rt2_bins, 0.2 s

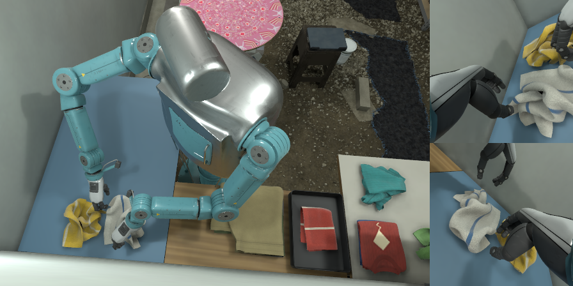R 490 -160 63, 4 5 -100, 79 61 6, 36, tips 14 21 124, 22 72 126, 4 72 126. L 517 24 98, 7 1 -100, -100 3 -7, 45, tips 14 -17 124, 22 -77 126, 3 -77 125. Base. Camera 371 325 1213, -31 -26 -92, -68 73 2

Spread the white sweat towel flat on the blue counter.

0 128 128 128 124 133 105 162 129 129 129 128 128 128 128 128 128 137 120 131 128 130 107 139 129 127 128 128 128 128 129 129 128 128 128 128
